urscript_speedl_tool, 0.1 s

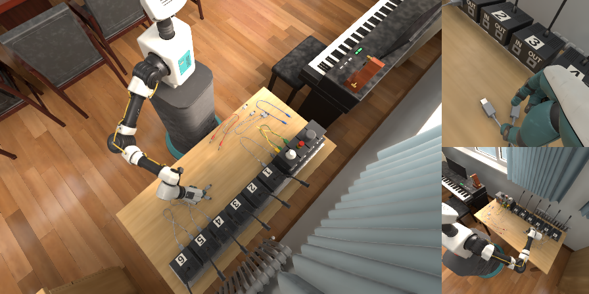R -114 1106 171, 12 95 30, 93 0 -38, 16, tips 15 25 124, 15 69 125, 6 43 74, -10 40 66, -22 40 59. Base. Camera 1199, 0 94 35, 100 0 0

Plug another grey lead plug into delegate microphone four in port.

speedl(in_tool([-0.012, -0.004, 0.023, -0.40, 0.72, 0.75]), a=5)
rq_move(211)
set_thumb([0.000, 0.000, 0.000])
set_index([0.000, 0.000, 0.000])
set_middle([0.000, 0.000, 0.000])
set_ring([0.000, 0.000, 0.000])
set_little([0.000, 0.000, 0.000])
set_base([0.000, 0.000, 0.00])
